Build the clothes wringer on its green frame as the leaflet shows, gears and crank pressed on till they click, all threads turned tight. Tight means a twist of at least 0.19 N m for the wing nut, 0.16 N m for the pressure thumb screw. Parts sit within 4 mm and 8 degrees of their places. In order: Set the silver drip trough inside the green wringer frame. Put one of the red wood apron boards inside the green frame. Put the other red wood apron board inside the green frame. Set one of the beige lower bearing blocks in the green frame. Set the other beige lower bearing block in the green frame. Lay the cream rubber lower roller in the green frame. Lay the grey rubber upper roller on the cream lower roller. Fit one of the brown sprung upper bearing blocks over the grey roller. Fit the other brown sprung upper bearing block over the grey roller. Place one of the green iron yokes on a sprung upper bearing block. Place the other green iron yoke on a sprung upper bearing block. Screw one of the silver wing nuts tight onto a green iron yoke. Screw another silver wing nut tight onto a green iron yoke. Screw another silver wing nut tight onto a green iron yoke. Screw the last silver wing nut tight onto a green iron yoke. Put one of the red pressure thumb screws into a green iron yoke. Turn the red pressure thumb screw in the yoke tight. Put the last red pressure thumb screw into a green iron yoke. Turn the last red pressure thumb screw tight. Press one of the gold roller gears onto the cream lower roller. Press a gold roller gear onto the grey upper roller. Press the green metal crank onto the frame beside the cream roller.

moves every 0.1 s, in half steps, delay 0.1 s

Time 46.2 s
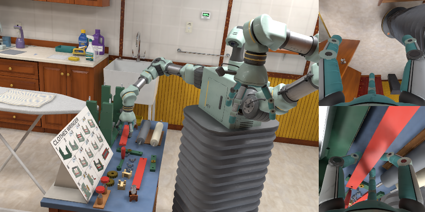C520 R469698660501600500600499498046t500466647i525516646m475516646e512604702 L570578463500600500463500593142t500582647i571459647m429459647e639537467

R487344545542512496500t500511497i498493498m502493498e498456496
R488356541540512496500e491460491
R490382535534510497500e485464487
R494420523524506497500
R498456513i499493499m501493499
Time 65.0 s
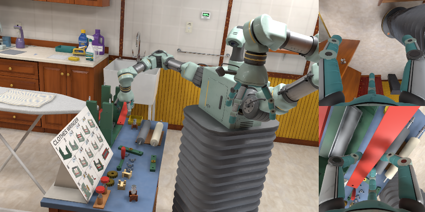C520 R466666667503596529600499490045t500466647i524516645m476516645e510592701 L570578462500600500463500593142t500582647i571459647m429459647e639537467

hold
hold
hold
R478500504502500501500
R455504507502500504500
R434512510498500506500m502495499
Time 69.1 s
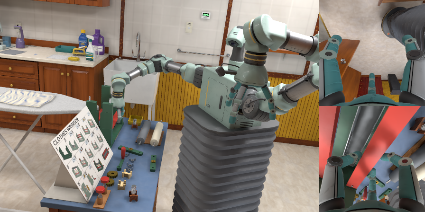C520 R451683670497600502599503490050t500463647i526518646m474518646e511599701 L570578463500600500463500593142t500582647i571459647m429459647e639537467

Rt500494500i510504501m490504501
hold
Ri504501500m496501500
R503492500
R507472497500498500500
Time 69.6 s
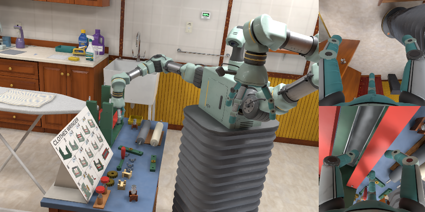C520 R451683670497600502599503490069t500457647i536522646m464522647e511599701 L570578462500600500463500593142t500582647i571459647m429459647e639537467

R514450490500494500500
R540444475500484500500
R567452454500470500500
R586470424501458498500
R590484397501448498500
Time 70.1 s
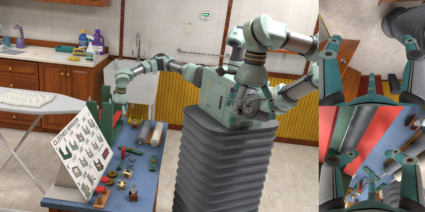C520 R458675665497600501600503501070t500457647i537522646m463522646e514597704 L570578463500600500463500593142t500582647i571459647m429459647e639537467

R582500372501444498500e461490472 Le497500500
R569512358500442497500e434486448
R559518348500442497500
R556520346500442497500
R556520346500442497500
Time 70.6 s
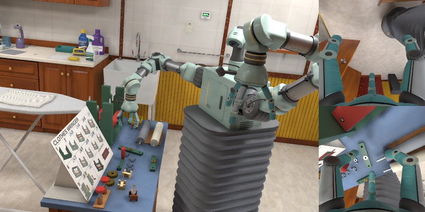C520 R473676637497600501591502541070t500457647i537522646m463522646e507595698 L570578462500600500463500593142t500582647i571459647m429459647e638537467

R553520346500442497500
R544518345500442497500e405508361
R534518345498442499500e413506350
R523516344498442499500e425504341
R514514346498442499500
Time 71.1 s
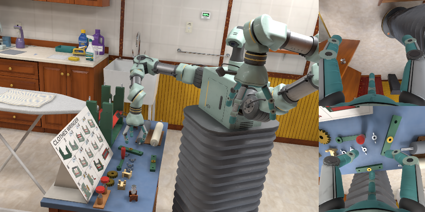C520 R483681603498600501565500576070t500457647i537522646m463522646e486596672 L571578462500600500463500593142t500582647i571459647m429459647e639537467

R503512345498442499500
R493510345498444499500
R481508344498444499500
R473506345498444499500
R467506356498446499500
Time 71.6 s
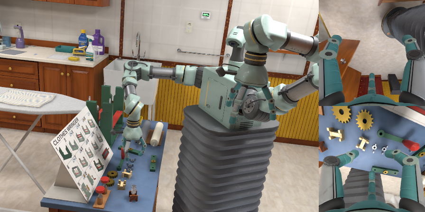C520 R481684570500600501528499596070t500457647i537522646m463522646e476597637 L571579462500600500463500593142t500582647i571459647m429459647e639537467

R469508375498454499500
R477520412497466500500
R486530448497480500500
R494526481
R498514496
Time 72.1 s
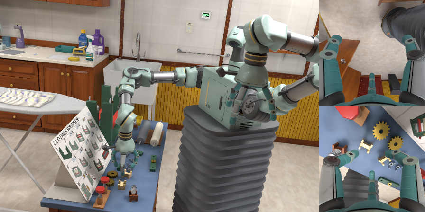C520 R476688548500600500501500600070t500457647i537522646m463522646e477600613 L571579462500600500463500593142t500582647i571459647m429459647e639537467

hold
hold
hold
hold
hold
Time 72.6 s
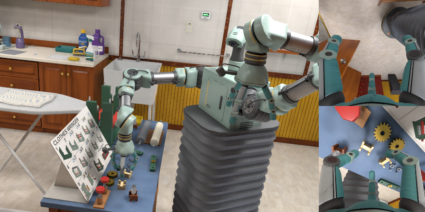C520 R476689547500600500501500600070t500457647i537522646m463522646e477602612 L571578462500600500463500593142t500582647i571459647m429459647e639537467

R499498504
hold
hold
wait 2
Rt500493500i498499501m502499501
hold
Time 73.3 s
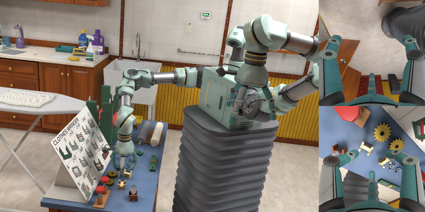C520 R475689547500600500501500600070t500456647i537522646m463522646e477602612 L571579462500600500463500593142t500582647i571459647m429459647e639537467

Rt500493500
Rt500493500i498499501m502498501
Rt500493500i498498501
Rt500494500m502499501
Ri498499501m502499501
